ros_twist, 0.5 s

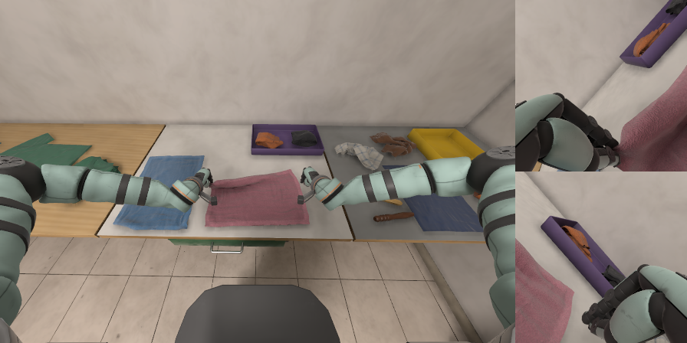R 520 -181 907, 33 3 -94, 94 8 34, 0, tips 11 39 101, 19 39 104, 2 40 105. L 515 186 907, 34 -2 -94, -94 5 -34, 0, tips 12 -32 105, 18 -43 106, 4 -41 105. Base. Head 0 45. Camera 107 0 1436, 66 0 -75, 0 -100 0

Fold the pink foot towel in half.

right_twist: {linear: {x: -0.014, y: 0.000, z: 0.002}, angular: {x: 0.00, y: -0.05, z: 0.00}}
right_gripper: {position: 0.000}
right_thumb: {thumb_x: 0.000, thumb_y: 0.000, thumb_z: 0.000}
right_index: {index_x: 0.000, index_y: 0.000, index_z: 0.000}
right_middle: {middle_x: 0.000, middle_y: 0.000, middle_z: 0.000}
left_twist: {linear: {x: -0.014, y: -0.001, z: 0.002}, angular: {x: 0.00, y: -0.04, z: 0.00}}
left_gripper: {position: 0.000}
left_thumb: {thumb_x: 0.000, thumb_y: 0.000, thumb_z: 0.000}
left_index: {index_x: 0.000, index_y: 0.000, index_z: 0.000}
left_middle: {middle_x: 0.000, middle_y: 0.000, middle_z: 0.000}
cmd_vel: {linear: {x: 0.000, y: 0.000}, angular: {z: 0.000}}
head: {pan: 0.00, tilt: 0.00}
